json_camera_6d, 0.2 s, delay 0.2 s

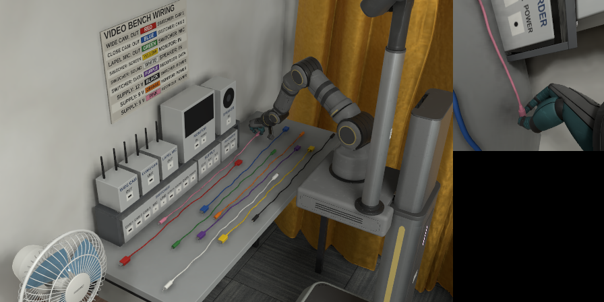R 135 -76 2326, 17 48 86, -90 -29 33, 1, tips 11 30 104, 13 50 105, 5 37 55. Base. Camera 1174, 0 -85 -52
{"arm": {"position": [0.135, -0.076, 2.326], "rotation": [-0.408, 0.831, -0.378, -0.897, -0.288, 0.334], "gripper": 0.001, "thumb": [0.011, 0.030, 0.104], "index": [0.013, 0.050, 0.105], "middle": [0.005, 0.037, 0.055]}, "base": [0.000, 0.000, 0.000]}

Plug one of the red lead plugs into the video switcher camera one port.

{"arm": {"position": [0.190, -0.121, 2.402], "rotation": [-0.464, 0.812, -0.354, -0.864, -0.326, 0.384], "gripper": 0.000, "thumb": [0.013, 0.036, 0.103], "index": [0.014, 0.044, 0.103], "middle": [0.005, 0.037, 0.054]}, "base": [0.000, 0.000, 0.000]}
